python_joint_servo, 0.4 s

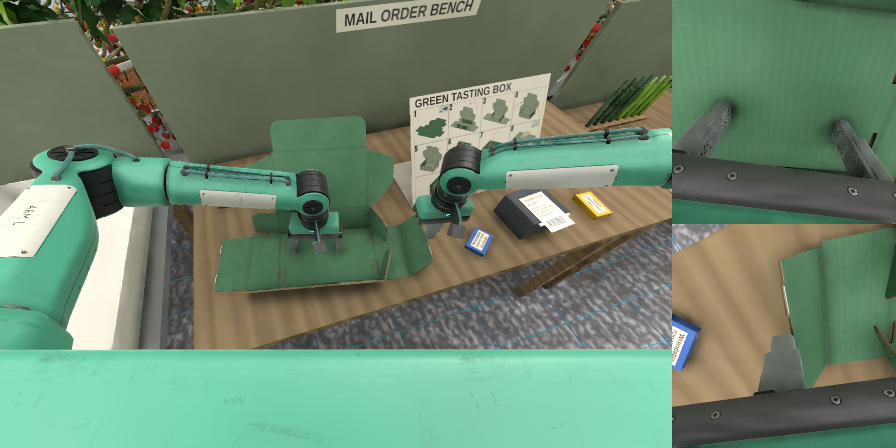R joints 97 48 -120 117 82 -67 64, 489 -233 77, 0 -1 -100, -9 100 -1, 0. L joints 75 25 -102 105 74 -76 83, 484 49 15, -4 0 -100, -1 100 0, 100. Torso joints 637. Base. Head 0 55. Camera 125 -2 637, 57 0 -82, 0 -100 0
right.servo_j([1.688, 0.842, -2.093, 2.040, 1.435, -1.162, 1.122])
right.gripper.move(0.000)
left.servo_j([1.313, 0.440, -1.781, 1.826, 1.291, -1.331, 1.454])
left.gripper.move(0.100)
torso.move(0.637)
base.move(0.000, 0.000, 0.000)
head.move(-0.001, 0.960)

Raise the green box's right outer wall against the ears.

right.servo_j([1.676, 0.944, -2.123, 2.011, 1.461, -1.064, 0.977])
left.servo_j([1.309, 0.439, -1.784, 1.820, 1.297, -1.328, 1.443])
torso.move(0.633)
